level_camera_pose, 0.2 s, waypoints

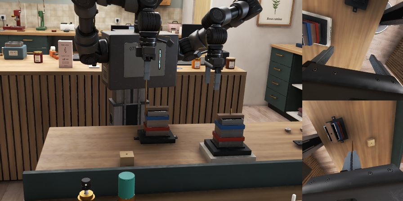R -7 294 1296, -1 100 -1, 13 0 -99, 4. L 279 354 1463, -1 100 0, -17 0 99, 110. Base. Camera 596, 1 29 96, 100 -4 0
R498573574499600499513500401004 L570588616499600500483500599110 B500500500

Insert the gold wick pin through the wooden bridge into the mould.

R504568587498600500513500401000 L570589616499600500483500599110
